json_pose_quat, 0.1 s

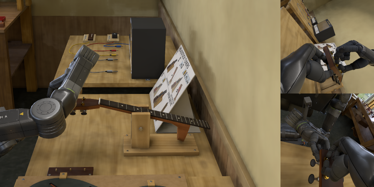R 456 15 193, 0 1 -100, -80 60 1, 2, tips 18 34 107, 18 59 108, 7 44 74, -10 40 66, -21 39 59. L 445 17 173, 94 -22 27, -24 -97 1, 5, tips 15 -32 124, 16 -59 126, 7 -45 63, -10 -43 56, -22 -42 51. Base. Camera 295 -1468 865, 28 88 -39, 96 -30 2
{"right": {"position": [0.456, 0.015, 0.193], "rotation": [0.000, -0.448, 0.894, 0.004], "gripper": 0.002, "thumb": [0.018, 0.034, 0.107], "index": [0.018, 0.059, 0.108], "middle": [0.007, 0.044, 0.074], "ring": [-0.010, 0.040, 0.066], "little": [-0.021, 0.039, 0.059]}, "left": {"position": [0.445, 0.017, 0.173], "rotation": [0.099, 0.600, -0.066, 0.791], "gripper": 0.005, "thumb": [0.015, -0.032, 0.124], "index": [0.016, -0.059, 0.126], "middle": [0.007, -0.045, 0.063], "ring": [-0.010, -0.043, 0.056], "little": [-0.022, -0.042, 0.051]}, "base": [0.000, 0.000, 0.000]}

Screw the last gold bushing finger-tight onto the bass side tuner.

{"right": {"position": [0.454, 0.016, 0.194], "rotation": [-0.001, -0.484, 0.875, 0.000], "gripper": 0.000, "thumb": [0.018, 0.035, 0.106], "index": [0.018, 0.057, 0.106], "middle": [0.007, 0.044, 0.073]}, "left": {"position": [0.445, 0.018, 0.176], "rotation": [0.099, 0.599, -0.067, 0.792], "gripper": 0.000, "thumb": [0.022, -0.051, 0.117], "index": [0.019, -0.042, 0.119], "ring": [-0.011, -0.043, 0.056]}}
